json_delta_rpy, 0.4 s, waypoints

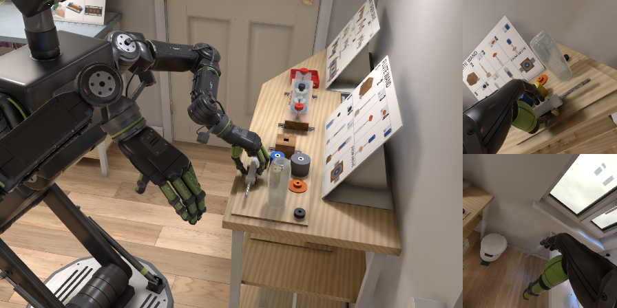R 461 -205 1106, 0 0 -100, 100 0 0, 96, tips 15 -12 123, 21 106 124, 4 106 125, -13 107 122, -28 104 102. L 436 257 838, 21 6 -98, -95 -24 -22, 31, tips 15 -24 125, 24 -70 125, 7 -70 125, -10 -40 66, -21 -39 60. Base. Camera 786 -693 1623, -32 74 -59, 91 42 3

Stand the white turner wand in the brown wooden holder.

{"right": {"position": {"x": 0.0, "y": -0.1, "z": 0.0}, "rotation": {"roll": 0.0, "pitch": -0.1, "yaw": 0.0}}, "left": {"position": {"x": -0.8, "y": -0.4, "z": 0.0}, "grip": 0.23, "thumb": {"thumb_x": 0.0, "thumb_y": -6.0, "thumb_z": 0.0}, "index": {"index_x": 0.0, "index_y": 4.0, "index_z": 0.0}, "middle": {"middle_x": 0.0, "middle_y": 5.0, "middle_z": 0.0}, "ring": {"ring_x": 0.0, "ring_y": 0.0, "ring_z": 0.1}, "little": {"little_x": 0.9, "little_y": 0.0, "little_z": 0.0}}}
